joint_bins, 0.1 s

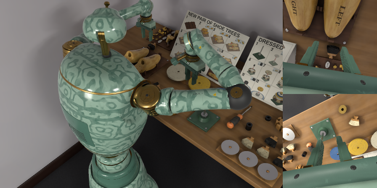R joints 126 64 -88 134 -106 125 -139, 325 -249 1118, 0 -1 -100, 21 98 -1, 30. L joints 87 33 -67 65 120 -127 72, 605 268 977, -2 -2 -100, 5 100 -2, 50. Torso joints 305. Base. Camera -484 -761 1982, 49 51 -71, 67 -74 -6

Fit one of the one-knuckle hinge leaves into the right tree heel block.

128 128 128 128 128 128 128 69 130 122 130 114 123 130 118 116 128 128 128 128
